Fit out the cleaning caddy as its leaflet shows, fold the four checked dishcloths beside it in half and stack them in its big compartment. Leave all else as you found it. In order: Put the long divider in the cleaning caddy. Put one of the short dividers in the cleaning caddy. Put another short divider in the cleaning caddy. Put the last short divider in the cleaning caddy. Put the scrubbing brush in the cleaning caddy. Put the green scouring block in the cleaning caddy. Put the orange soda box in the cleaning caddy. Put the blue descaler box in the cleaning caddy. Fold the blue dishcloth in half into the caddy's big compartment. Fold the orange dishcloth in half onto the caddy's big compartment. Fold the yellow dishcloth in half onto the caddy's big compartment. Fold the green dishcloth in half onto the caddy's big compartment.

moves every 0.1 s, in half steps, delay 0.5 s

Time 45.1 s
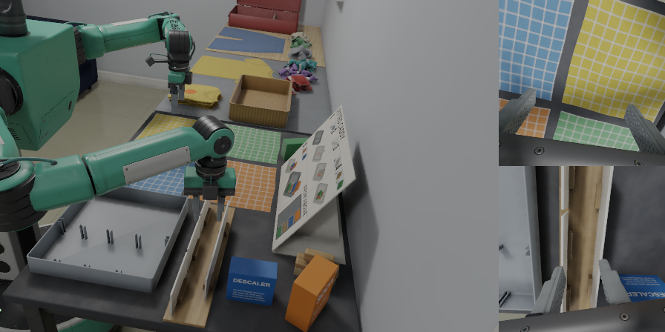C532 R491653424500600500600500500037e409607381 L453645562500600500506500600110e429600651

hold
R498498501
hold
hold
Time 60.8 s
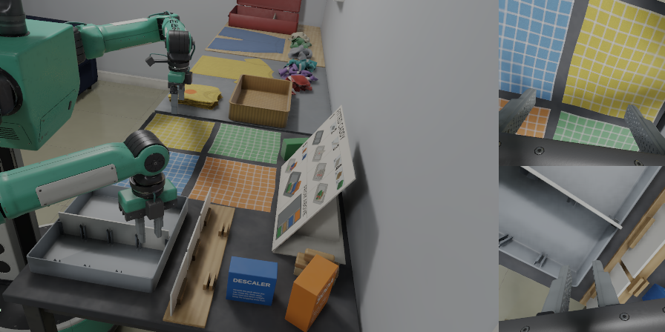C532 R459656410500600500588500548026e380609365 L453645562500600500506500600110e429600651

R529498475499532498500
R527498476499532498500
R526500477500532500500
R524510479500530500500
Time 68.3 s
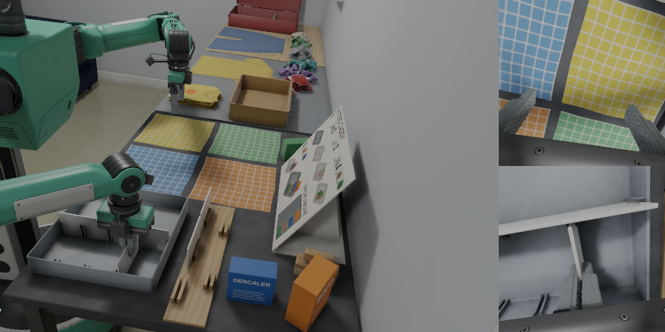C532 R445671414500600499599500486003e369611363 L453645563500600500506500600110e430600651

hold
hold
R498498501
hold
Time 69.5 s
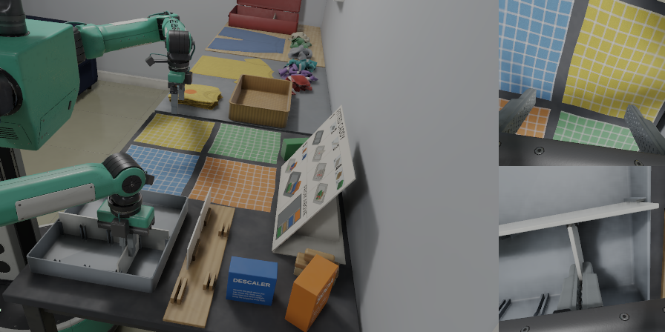C532 R445671413499600499599501486013e369611363 L453645562500600500506500600110e430600651

R498486501501500497500
R498470501502500496503
R497454502
R501444504
R520450511
R544462518
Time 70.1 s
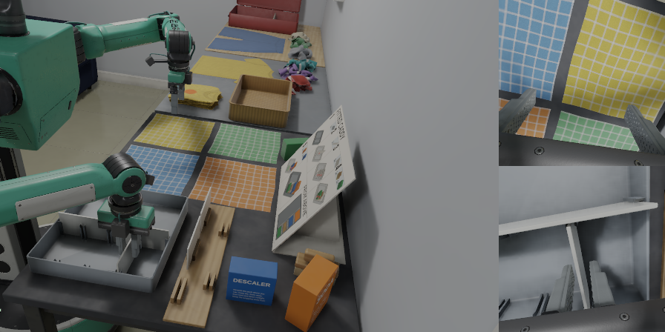C532 R445670413500600500599500486020e369611363 L453645562500600500506500600110e429600651

R561478526
R568490528500500500503
R569498530
R568498528499500498503e574496529
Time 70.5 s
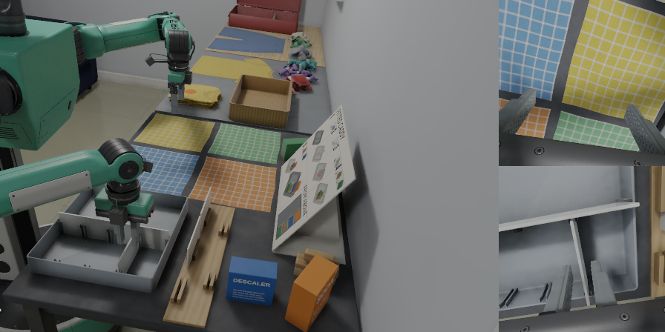C532 R448659415501600500599499486023e370610363 L453645562500600500506500600110e429600651

R568496528
R570496527
R565508528
R555524523
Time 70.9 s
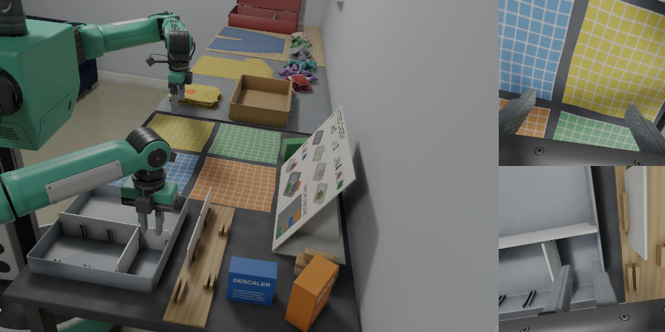C532 R461658420500600501599500486026e385610368 L453645562500600500506500600110e430600651

R532540514
R511550505
R500546500
R497534499
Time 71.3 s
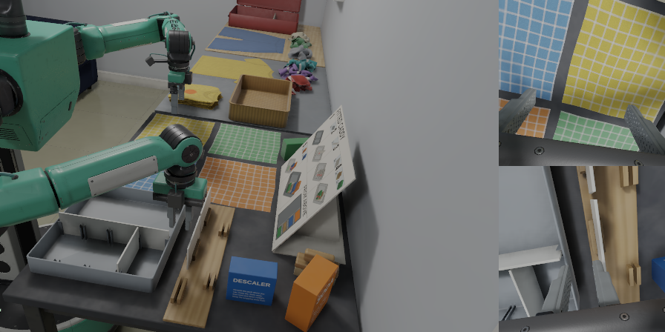C532 R476658425500600500599500486027e399610375 L453645562500600500506500600110e429600651

hold
R497504499
hold
hold
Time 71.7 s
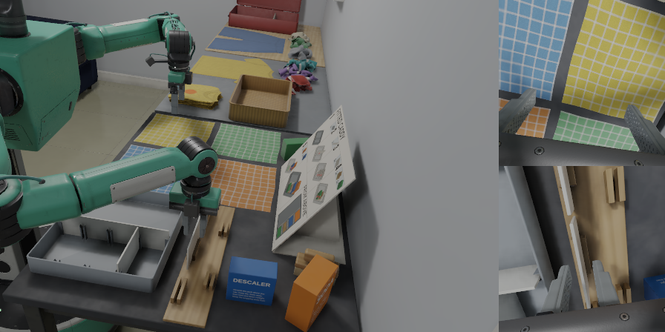C532 R481668427501600500599499486027e403614377 L453645562500600500506500600110e429600651

hold
hold
R498496501500500500473
hold
hold
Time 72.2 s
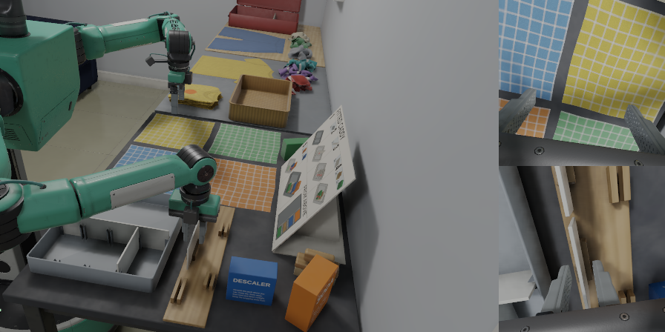C532 R481671427501600500599499486027e403615377 L453645562500600500506500600110e429600651

hold
hold
hold
R498484501
R498468501
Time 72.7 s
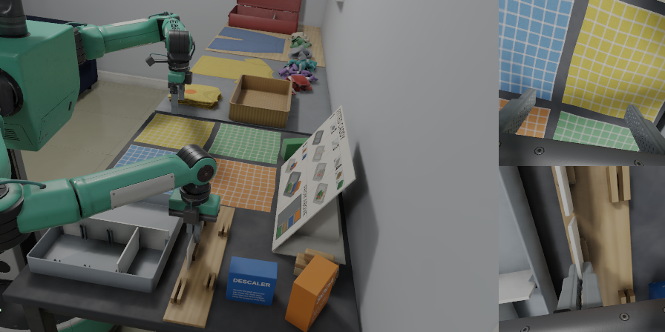C532 R481670427501600500599499486003e403615377 L453645562500600500506500600110e429600651

R498448501
R497436502
R494424502
R487422499
R461444493
R432474486e450490469
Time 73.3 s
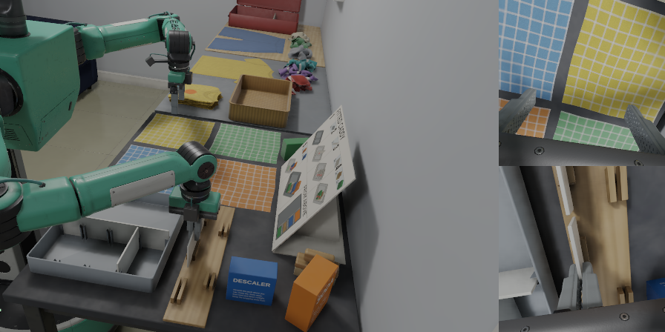C532 R481666427501600500599499486003e403613377 L453645562500600500506500600110e429600651

R418492484e440494466
R415498483e436498467
R415500483
R417500485
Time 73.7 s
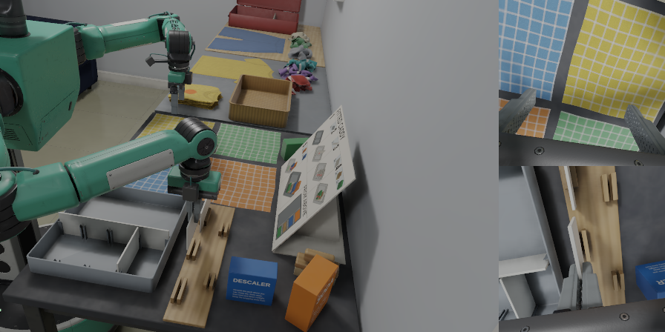C532 R479651427501600500599499486003e401608375 L453645563500600500506500600110e429600651

R417498485
R417498485
R417498485
R417498485
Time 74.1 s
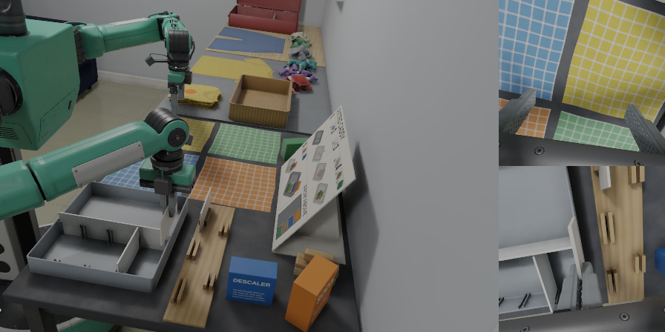C532 R460649422501600500599499486003e386607368 L453645562500600500506500600110e429600651

R422500486
R433502488
R454510493
R476516497
